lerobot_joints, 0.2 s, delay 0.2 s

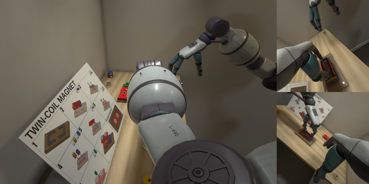R joints 14 40 17 130 53 -90 -1, 514 -384 153, 0 0 -100, 94 33 0, 119, tips 21 -14 152, 30 130 154, 6 130 155. L joints 87 20 -88 93 78 -50 -12, 631 -189 75, 1 -1 -100, -14 99 -1, 38, tips 22 -19 153, 21 -97 155, 9 -56 79. Torso joints 525. Base. Camera 523 478 570, 22 -81 -54, -96 -27 0
{"right_j1.pos": 13.7, "right_j2.pos": 40.2, "right_j3.pos": 17.0, "right_j4.pos": 130.2, "right_j5.pos": 53.1, "right_j6.pos": -90.3, "right_j7.pos": -1.2, "right_grip.pos": 100, "right_thumb_x.pos": 21.3, "right_thumb_y.pos": -13.6, "right_thumb_z.pos": 151.9, "right_index_x.pos": 29.9, "right_index_y.pos": 129.6, "right_index_z.pos": 153.6, "right_middle_x.pos": 5.8, "right_middle_y.pos": 130.3, "right_middle_z.pos": 154.5, "left_j1.pos": 86.9, "left_j2.pos": 19.9, "left_j3.pos": -87.9, "left_j4.pos": 92.8, "left_j5.pos": 78.4, "left_j6.pos": -49.6, "left_j7.pos": -11.6, "left_grip.pos": 32, "left_thumb_x.pos": 21.6, "left_thumb_y.pos": -18.6, "left_thumb_z.pos": 153.2, "left_index_x.pos": 21.3, "left_index_y.pos": -97.0, "left_index_z.pos": 154.7, "left_middle_x.pos": 9.0, "left_middle_y.pos": -56.2, "left_middle_z.pos": 78.7, "t1.pos": 525.1, "forward.pos": 0.0, "left.pos": 0.0, "turn_left.pos": 0.0}

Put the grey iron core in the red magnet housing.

{"right_j1.pos": 13.6, "right_j2.pos": 40.2, "right_j3.pos": 17.0, "right_j4.pos": 130.2, "right_j5.pos": 53.1, "right_j6.pos": -90.3, "right_j7.pos": -1.2, "right_grip.pos": 100, "right_thumb_x.pos": 21.2, "right_thumb_y.pos": -13.5, "right_thumb_z.pos": 151.9, "right_index_x.pos": 30.0, "right_index_y.pos": 129.5, "right_index_z.pos": 153.6, "right_middle_x.pos": 5.7, "right_middle_y.pos": 130.2, "right_middle_z.pos": 154.5, "left_j1.pos": 86.9, "left_j2.pos": 19.9, "left_j3.pos": -87.9, "left_j4.pos": 92.8, "left_j5.pos": 78.4, "left_j6.pos": -49.6, "left_j7.pos": -11.6, "left_grip.pos": 41, "left_thumb_x.pos": 21.7, "left_thumb_y.pos": -9.9, "left_thumb_z.pos": 153.3, "left_index_x.pos": 21.6, "left_index_y.pos": -105.7, "left_index_z.pos": 154.7, "left_middle_x.pos": 9.0, "left_middle_y.pos": -55.7, "left_middle_z.pos": 82.2, "t1.pos": 525.2, "forward.pos": 0.0, "left.pos": 0.0, "turn_left.pos": 0.0}
